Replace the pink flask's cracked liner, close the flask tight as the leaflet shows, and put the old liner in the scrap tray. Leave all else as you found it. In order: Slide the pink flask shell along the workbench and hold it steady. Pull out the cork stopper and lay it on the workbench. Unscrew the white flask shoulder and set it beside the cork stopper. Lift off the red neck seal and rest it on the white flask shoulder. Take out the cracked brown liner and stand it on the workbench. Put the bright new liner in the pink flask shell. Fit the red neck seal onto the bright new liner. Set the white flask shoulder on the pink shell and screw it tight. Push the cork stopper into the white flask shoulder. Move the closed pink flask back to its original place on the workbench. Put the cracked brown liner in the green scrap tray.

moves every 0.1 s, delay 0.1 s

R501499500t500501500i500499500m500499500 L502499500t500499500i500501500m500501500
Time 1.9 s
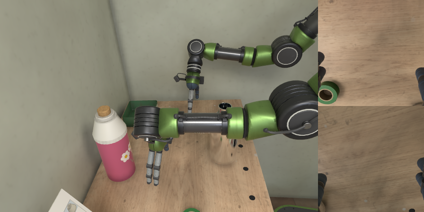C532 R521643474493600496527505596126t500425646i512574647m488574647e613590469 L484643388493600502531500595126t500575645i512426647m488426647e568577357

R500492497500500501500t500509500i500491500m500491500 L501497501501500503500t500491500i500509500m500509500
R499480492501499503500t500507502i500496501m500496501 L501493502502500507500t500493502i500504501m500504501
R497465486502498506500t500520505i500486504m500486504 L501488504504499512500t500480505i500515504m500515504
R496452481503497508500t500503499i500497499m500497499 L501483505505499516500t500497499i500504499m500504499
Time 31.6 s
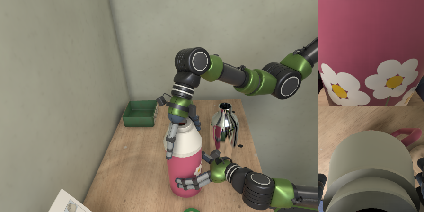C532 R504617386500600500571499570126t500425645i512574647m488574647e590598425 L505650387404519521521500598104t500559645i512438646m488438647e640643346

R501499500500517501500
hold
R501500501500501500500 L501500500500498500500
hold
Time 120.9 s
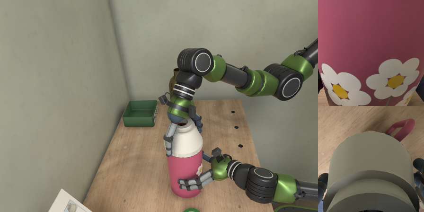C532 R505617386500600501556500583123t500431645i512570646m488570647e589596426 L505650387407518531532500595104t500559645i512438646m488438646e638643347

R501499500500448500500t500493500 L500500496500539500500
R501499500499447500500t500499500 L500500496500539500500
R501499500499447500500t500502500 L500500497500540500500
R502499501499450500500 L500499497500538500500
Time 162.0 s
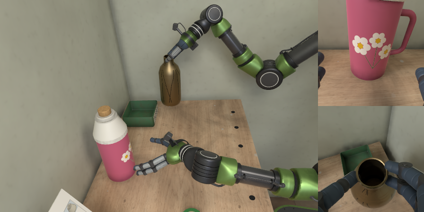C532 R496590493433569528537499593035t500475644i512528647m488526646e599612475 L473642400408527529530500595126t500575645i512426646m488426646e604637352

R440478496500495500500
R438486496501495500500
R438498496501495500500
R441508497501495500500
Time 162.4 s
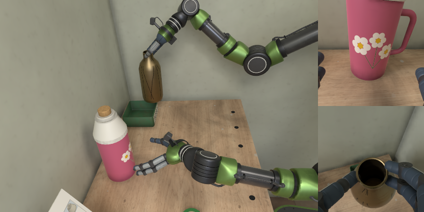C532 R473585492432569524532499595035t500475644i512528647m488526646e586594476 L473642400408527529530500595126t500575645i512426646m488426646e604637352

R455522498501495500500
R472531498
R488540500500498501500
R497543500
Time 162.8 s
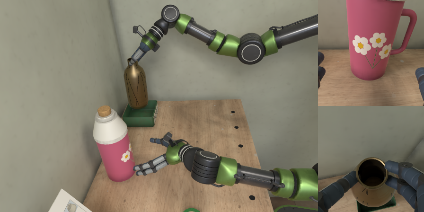C532 R460594491431570521528498596035t500475644i512528647m488526647e582586475 L472643399408528529530500595126t500575645i512426646m488426646e604637352

R501539500
R502530500
R502521500
R502514499
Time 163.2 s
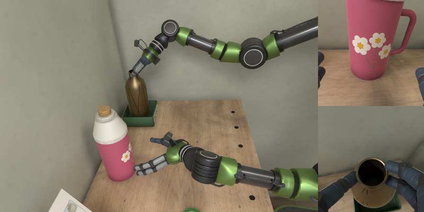C532 R460607491431569521527498596035t500475644i512528647m488526647e584591475 L473642400408527529530500595126t500575645i512426646m488426646e604637352

R502507499
hold
Rt500535483i500466485
hold
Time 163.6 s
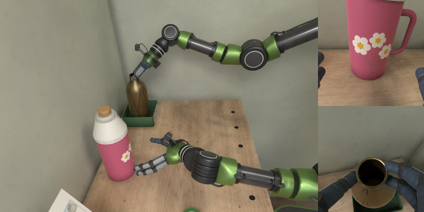C532 R460609491431569521527498596035t500475644i512528647m488526647e585592475 L473642400408527529530500595126t500575645i512426646m488426646e604637352

R502498500
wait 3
R503498500
hold
hold
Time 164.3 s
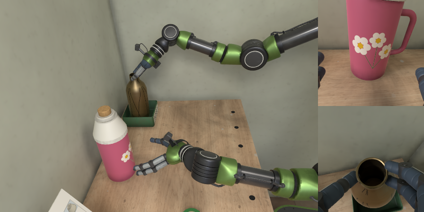C532 R460609491431569521527498596035t500475644i512528647m488526647e585592475 L473642400408527529530500595126t500575645i512426646m488426646e604637352

hold
Rt500527489i500473490m500474491
Rt500510498i500490498m500491498
Rt500499500i500501500m500501500
R503498499t500498500i500502500m500502500
R509492498t500498500i500503500m500503500
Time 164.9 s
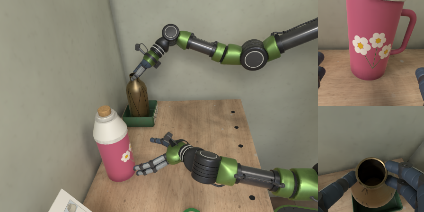C532 R460609491431569521527498596039t500472645i512529647m488527647e585592475 L473642399408527529530500595126t500575645i512426646m488426646e604637352

R517484495t500497500i500504500m500504500
R525476493t500488500i500511499m500512500
R529471491t500480500i500518499m500519499
R529464491t500474500i500523499m500524499
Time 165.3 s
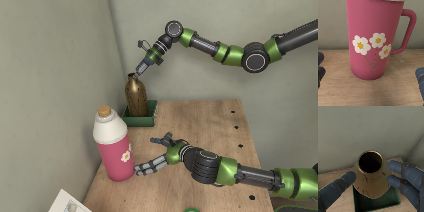C532 R466603490431569521527498596054t500465645i512537647m488535647e588597474 L473642399408527529530500595126t500575645i512426646m488426646e604637352

R526461492t500475501i500523500m500525500
R519464494t500483500m500517500
R513472496
R507483498
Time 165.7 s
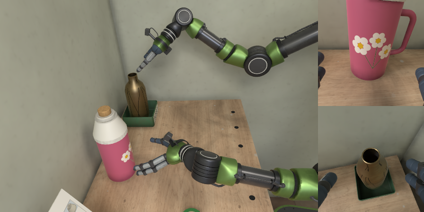C532 R474591487431569521527498596107t500437646i512561647m488561647e588598474 L473642399408527529530500595126t500575645i512426646m488426646e604637352

hold
hold
hold
hold
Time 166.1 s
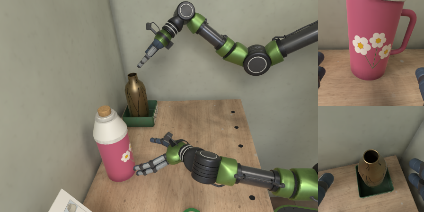C532 R475588487431569521527498596110t500436645i512562647m488563647e588598474 L473642399408527529530500595126t500575645i512426646m488426646e604637352

hold
hold
hold
hold
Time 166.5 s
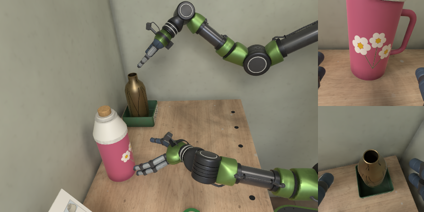C532 R475588487431569521527498596110t500436645i512562647m488563647e588598474 L473642399408527529530500595126t500575645i512426646m488426646e604637352

hold
hold
hold
hold
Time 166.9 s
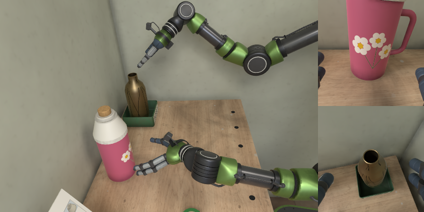C532 R475588487431569521527498596110t500436645i512562647m488563647e588598474 L473642399408527529530500595126t500575645i512426646m488426646e604637352

done
